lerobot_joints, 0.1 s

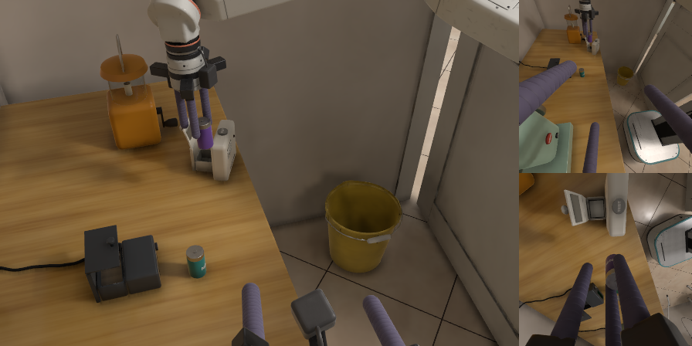R joints 123 60 41 65 87 98 36, 637 -592 176, -3 6 -100, -94 -34 0, 39. L joints 132 27 35 88 44 -72 114, 620 2 339, -18 -88 -44, -95 5 30, 116. Torso joints 750. Camera 726 248 765, -19 -73 -65, -96 27 -2
{"right_j1.pos": 123.3, "right_j2.pos": 59.8, "right_j3.pos": 40.8, "right_j4.pos": 65.3, "right_j5.pos": 86.6, "right_j6.pos": 97.5, "right_j7.pos": 36.4, "right_grip.pos": 33, "left_j1.pos": 131.7, "left_j2.pos": 27.3, "left_j3.pos": 34.9, "left_j4.pos": 88.0, "left_j5.pos": 44.0, "left_j6.pos": -72.3, "left_j7.pos": 114.5, "left_grip.pos": 100, "t1.pos": 749.7}

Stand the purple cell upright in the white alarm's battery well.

{"right_j1.pos": 119.9, "right_j2.pos": 58.2, "right_j3.pos": 40.3, "right_j4.pos": 54.9, "right_j5.pos": 88.6, "right_j6.pos": 99.8, "right_j7.pos": 26.8, "right_grip.pos": 21, "left_j1.pos": 131.7, "left_j2.pos": 27.3, "left_j3.pos": 34.9, "left_j4.pos": 87.9, "left_j5.pos": 44.0, "left_j6.pos": -72.3, "left_j7.pos": 114.5, "left_grip.pos": 100, "t1.pos": 749.8}
